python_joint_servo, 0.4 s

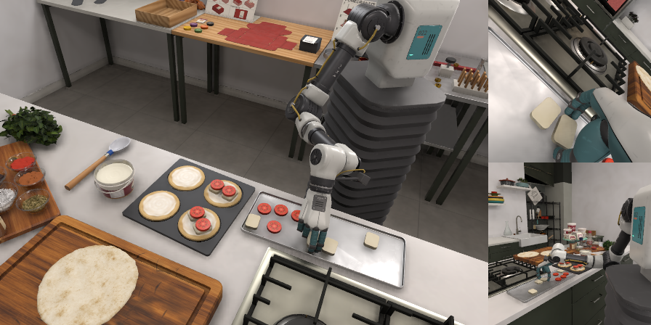R joints 5 33 96 15 -68 31, 469 -456 19, 0 0 -100, 90 -43 0, 53, tips 15 13 124, 23 81 125, 6 81 125, -10 40 66, -22 39 60. Torso joints 449. Base. Camera 977 -815 758, -74 21 -64, 22 97 6
arm.servo_j([0.092, 0.578, 1.673, 0.261, -1.181, 0.536])
arm.gripper.move(0.053)
arm.move_thumb(0.015, 0.013, 0.124)
arm.move_index(0.023, 0.081, 0.125)
arm.move_middle(0.006, 0.081, 0.125)
arm.move_ring(-0.010, 0.040, 0.066)
arm.move_little(-0.022, 0.039, 0.060)
torso.move(0.449)
base.move(0.000, 0.000, 0.000)

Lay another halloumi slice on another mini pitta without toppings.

arm.gripper.move(0.043)
arm.move_thumb(0.015, 0.018, 0.124)
arm.move_index(0.023, 0.076, 0.125)
arm.move_middle(0.006, 0.076, 0.125)
arm.move_little(-0.021, 0.039, 0.060)
